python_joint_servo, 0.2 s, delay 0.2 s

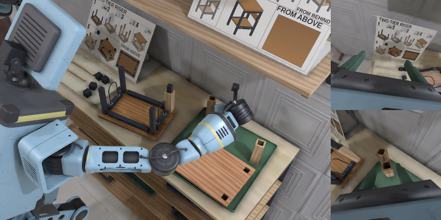R joints 114 53 -61 45 -67 81 -63, 681 -463 150, 43 60 -68, 81 -59 -1, 54. L joints 124 66 -42 124 77 -102 -132, 489 341 351, 76 0 -65, -1 -100 -1, 110. Torso joints 322. Base. Camera -161 -914 1158, 50 45 -74, 67 -74 1
right.servo_j([1.998, 0.922, -1.065, 0.790, -1.173, 1.409, -1.106])
right.gripper.move(0.054)
left.servo_j([2.169, 1.160, -0.732, 2.170, 1.338, -1.775, -2.302])
left.gripper.move(0.110)
torso.move(0.322)
base.move(0.000, 0.000, 0.000)

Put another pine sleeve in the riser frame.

right.servo_j([1.995, 0.910, -1.067, 0.770, -1.178, 1.407, -1.122])
